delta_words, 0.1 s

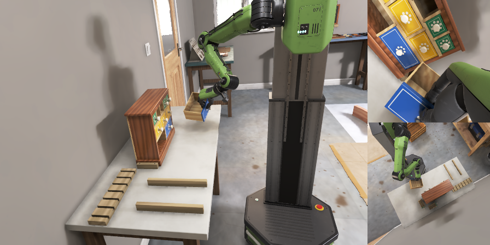R 62 491 1227, -6 86 50, -95 -21 24, 2, tips 16 38 124, 21 55 126, 5 54 125, -12 54 121. Base. Camera 663, -5 42 91, 99 11 0

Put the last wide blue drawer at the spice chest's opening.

R left 2 down 3 near 7 tipnear 1 close 2t503533483i499478490m500491495r500497499 B500500500
